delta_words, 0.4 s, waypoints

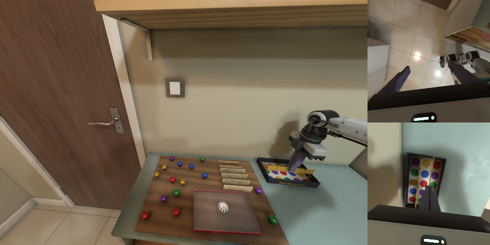R 497 466 386, 0 100 0, -12 0 -99, 1. L -445 334 -47, 0 100 0, 93 0 36, 128. Base. Head -21 30. Camera 530, 0 50 87, 100 0 0

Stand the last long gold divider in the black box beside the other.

R left 1 down 4 away 1 close 1 L right 0 B500500500 E500500
